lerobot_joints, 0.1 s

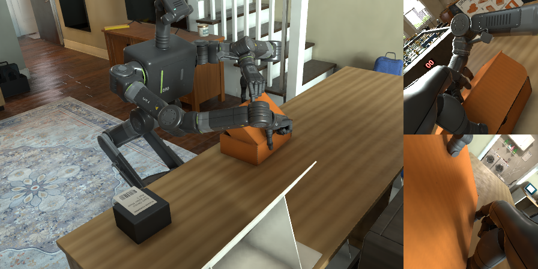R joints 87 5 -44 43 93 -83 -66, 646 23 59, -1 26 -97, -7 96 26, 54, tips 14 0 124, 14 93 126, 6 43 74, -10 41 66, -21 40 59. L joints 101 39 -69 120 65 -73 55, 509 32 163, 10 -20 -97, -86 47 -18, 48, tips 16 -2 124, 16 -87 126, 6 -43 75, -10 -40 66, -22 -39 60. Torso joints 141. Base. Camera 1283 -982 728, -63 61 -48, 72 69 -6
{"right_j1.pos": 86.6, "right_j2.pos": 5.3, "right_j3.pos": -44.3, "right_j4.pos": 43.3, "right_j5.pos": 92.9, "right_j6.pos": -83.0, "right_j7.pos": -65.9, "right_grip.pos": 56, "right_thumb_x.pos": 14.0, "right_thumb_y.pos": -0.3, "right_thumb_z.pos": 124.2, "right_index_x.pos": 14.5, "right_index_y.pos": 93.5, "right_index_z.pos": 125.5, "right_middle_x.pos": 6.4, "right_middle_y.pos": 43.5, "right_middle_z.pos": 74.2, "right_ring_x.pos": -9.9, "right_ring_y.pos": 40.7, "right_ring_z.pos": 65.5, "right_little_x.pos": -21.4, "right_little_y.pos": 39.5, "right_little_z.pos": 59.1, "left_j1.pos": 101.4, "left_j2.pos": 38.8, "left_j3.pos": -69.4, "left_j4.pos": 119.6, "left_j5.pos": 64.6, "left_j6.pos": -72.8, "left_j7.pos": 55.1, "left_grip.pos": 50, "left_thumb_x.pos": 15.9, "left_thumb_y.pos": -2.4, "left_thumb_z.pos": 124.5, "left_index_x.pos": 15.6, "left_index_y.pos": -87.3, "left_index_z.pos": 125.5, "left_middle_x.pos": 6.2, "left_middle_y.pos": -43.4, "left_middle_z.pos": 74.8, "left_ring_x.pos": -9.9, "left_ring_y.pos": -40.4, "left_ring_z.pos": 65.9, "left_little_x.pos": -21.6, "left_little_y.pos": -39.1, "left_little_z.pos": 59.7, "t1.pos": 141.3, "forward.pos": 0.0, "left.pos": 0.0, "turn_left.pos": 0.0}

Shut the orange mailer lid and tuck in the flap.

{"right_j1.pos": 86.6, "right_j2.pos": 5.3, "right_j3.pos": -44.2, "right_j4.pos": 43.3, "right_j5.pos": 92.9, "right_j6.pos": -83.0, "right_j7.pos": -65.9, "right_grip.pos": 57, "right_thumb_x.pos": 14.7, "right_thumb_y.pos": -0.4, "right_thumb_z.pos": 124.9, "right_index_x.pos": 14.8, "right_index_y.pos": 94.0, "right_index_z.pos": 125.5, "right_middle_x.pos": 6.4, "right_middle_y.pos": 43.5, "right_middle_z.pos": 74.3, "right_ring_x.pos": -10.1, "right_ring_y.pos": 40.7, "right_ring_z.pos": 64.8, "right_little_x.pos": -21.2, "right_little_y.pos": 39.6, "right_little_z.pos": 59.1, "left_j1.pos": 96.0, "left_j2.pos": 41.6, "left_j3.pos": -70.3, "left_j4.pos": 122.8, "left_j5.pos": 55.0, "left_j6.pos": -66.2, "left_j7.pos": 55.7, "left_grip.pos": 50, "left_thumb_x.pos": 15.2, "left_thumb_y.pos": -3.8, "left_thumb_z.pos": 124.5, "left_index_x.pos": 15.7, "left_index_y.pos": -90.3, "left_index_z.pos": 125.5, "left_middle_x.pos": 6.2, "left_middle_y.pos": -43.5, "left_middle_z.pos": 74.0, "left_ring_x.pos": -9.9, "left_ring_y.pos": -40.4, "left_ring_z.pos": 65.2, "left_little_x.pos": -21.2, "left_little_y.pos": -39.2, "left_little_z.pos": 59.2, "t1.pos": 141.2, "forward.pos": 0.0, "left.pos": 0.0, "turn_left.pos": 0.0}
